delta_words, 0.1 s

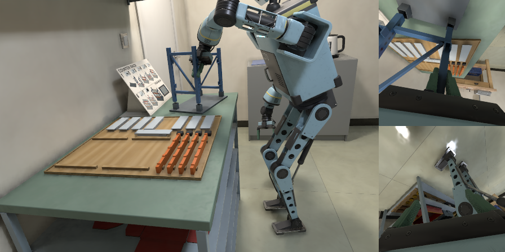R 490 817 1733, -17 83 -53, 76 -23 -61, 110. L 10 219 1283, -36 71 -60, 86 1 -50, 18. Base. Camera 1271, -4 36 93, 99 10 0

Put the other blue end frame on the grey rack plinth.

R right 0 tipaway 0 L right 1 down 7 away 1 tipaway 0 close 18 B500500500
